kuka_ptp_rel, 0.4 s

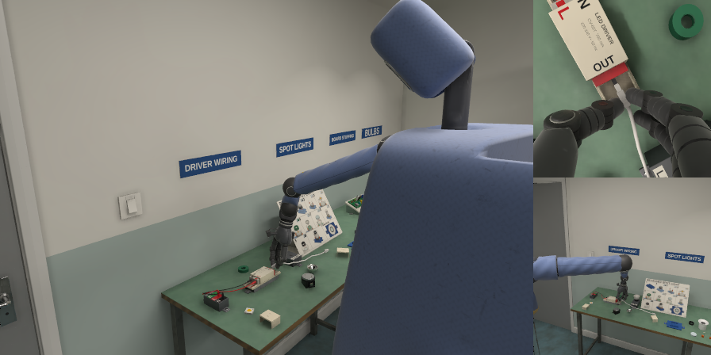R joints 92 40 -116 77 -54 11 150, 918 -336 859, 11 18 -98, 94 -35 4, 5, tips 0 -8 176, 15 13 179, -15 26 178. Torso joints 780. Base. Camera -215 597 1584, 77 -60 -22, -62 -79 -2

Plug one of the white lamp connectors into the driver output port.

PTP_REL {A1 -0.60, A2 0.13, A3 0.02, A4 0.79, A5 0.99, A6 -1.74, A7 -0.18}
GRIP(0.0)
